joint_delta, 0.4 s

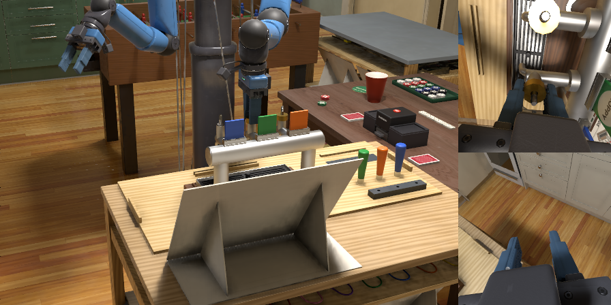R joints 44 -12 139 7 -78 -7, 392 -478 342, 63 -44 -64, -58 -82 0, 42. L joints -22 40 64 0 -104 120, 617 -1 250, 0 0 -100, 99 14 0, 30. Torso joints 840. Base. Camera 2126 -322 838, -90 15 -41, 17 99 1

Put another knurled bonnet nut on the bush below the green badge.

R499501499499500501500 L500501496501503285470 B500500500
